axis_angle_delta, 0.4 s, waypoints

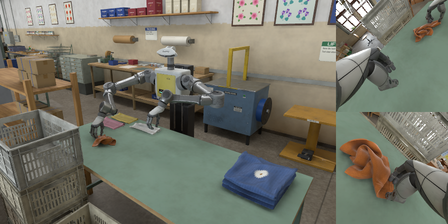R 745 -156 819, 3 0 -100, 98 21 3, 35, tips 14 25 134, 25 76 136, 7 76 136, -11 77 132. L 581 282 962, 0 0 -100, -97 26 0, 30, tips 15 -28 134, 24 -74 135, 7 -74 135, -11 -74 131. Base. Camera 1666 1351 1600, -71 -62 -33, -65 76 -1

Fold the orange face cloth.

right position: 0.0 0.0 -0.3; gripper: 3.2; thumb: 0.0 0.2 0.0; index: 0.0 -0.2 0.0; middle: 0.0 -0.2 0.0; ring: 0.0 -0.2 0.0
left position: 0.0 0.0 0.0; gripper: 3.0; thumb: 0.0 0.0 0.0; middle: 0.0 0.0 0.0
base: 0.0 0.0 0.0
